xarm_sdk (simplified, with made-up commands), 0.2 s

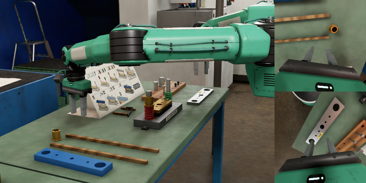R 444 -377 122, 0 0 -100, 71 71 0, 44. L 708 300 97, 0 0 -100, 97 -26 0, 46. Base. Camera -46 1349 513, 42 -87 -26, -90 -43 -3
right.set_servo_cartesian([443.5, -376.7, 121.8, 179.9, -0.2, 135.0])
right.set_gripper_position(344)
left.set_servo_cartesian([708.0, 299.9, 97.1, 180.0, 0.1, 74.9])
left.set_gripper_position(356)
base.move(0.0, 0.0, 0.0)

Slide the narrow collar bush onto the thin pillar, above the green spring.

right.set_servo_cartesian([443.6, -376.7, 121.7, 179.9, -0.1, 135.0])
left.set_servo_cartesian([741.6, 333.0, 83.1, 179.7, -0.2, 74.9])
base.move(-0.1, 0.0, 0.0)
